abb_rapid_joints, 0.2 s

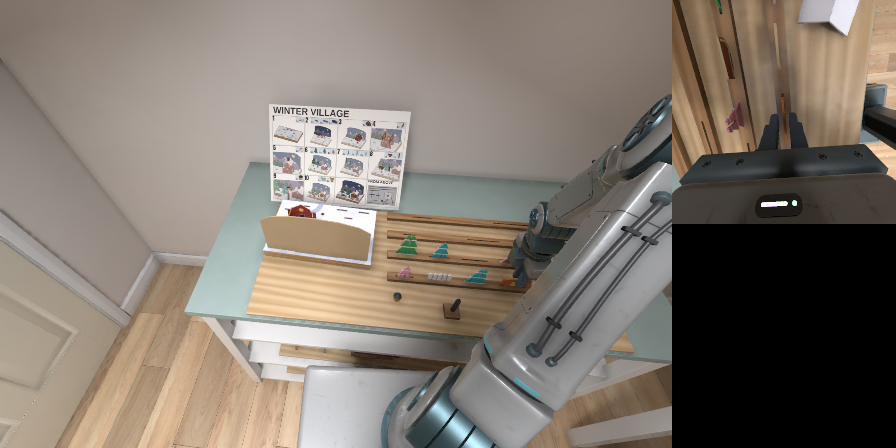R joints 43 35 9 118 -28 25 -98, 416 -287 860, -1 -14 -99, -100 5 0, 14. Torso joints 535. Base. Camera 0 154 1542, 64 3 -77, 5 -100 0
MoveAbsJ [42.8,35.0,8.6,118.4,-27.7,25.2,-98.0], vmax, fine, tool0;
g_MoveTo 13.8;
Set_torso [535.0];
Set_base [0.0,0.0,0.0];

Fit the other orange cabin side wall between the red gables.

MoveAbsJ [41.8,36.8,7.4,118.3,-28.6,23.3,-96.8], vmax, fine, tool0;
